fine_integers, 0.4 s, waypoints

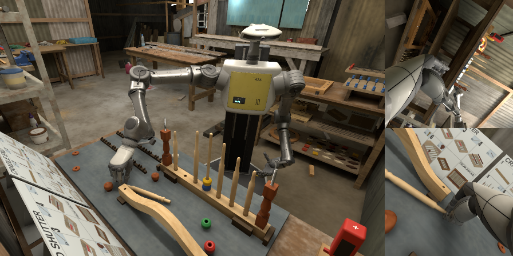R 720 -481 786, 15 -4 -99, 97 -21 15, 0, tips 17 40 134, 18 60 136, 7 47 71, -11 45 62. L 260 138 635, 32 -56 77, -84 22 50, 104, tips 9 10 133, 25 -112 135, 6 -113 135, -11 -113 131. Base. Camera 1275 -97 1395, -86 -16 -49, -20 98 2
72026,-48079,78610,23455,18955,1436,0,1682,4013,13423,1794,6015,13560,658,4720,7081,-1059,4481,6154,25955,13775,63450,7348,-575,11347,10370,877,991,13309,2489,-11246,13485,647,-11257,13531,-1136,-11328,13127,0,0,0

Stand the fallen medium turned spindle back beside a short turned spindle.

70117,-48286,79010,24342,17782,1345,70,1847,5236,12990,1927,4943,13180,659,4822,6814,-1160,4706,6009,25926,13817,63455,7343,-574,11347,10370,877,991,13309,2492,-11246,13485,646,-11257,13531,-1140,-11328,13127,-6,0,-3
